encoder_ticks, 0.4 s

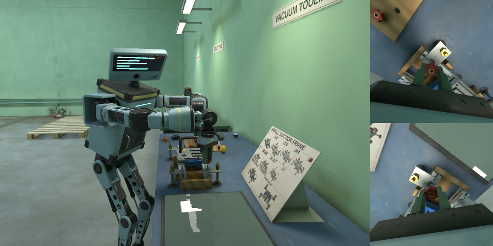R joints 108 23 -85 54 86 -93 -132, 639 -217 124, -1 0 -100, -28 -96 1, 28. L joints 109 27 -89 101 -91 90 132, 473 91 126, 1 -1 -100, 86 -52 1, 28. Torso joints 458. Base. Camera 974 -1233 529, -40 89 -20, 91 40 -1
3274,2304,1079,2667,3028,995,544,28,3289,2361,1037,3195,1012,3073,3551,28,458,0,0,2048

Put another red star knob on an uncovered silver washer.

3271,2305,1079,2668,3021,1004,545,0,3289,2350,1029,3193,1004,3079,3559,0,458,0,0,2048
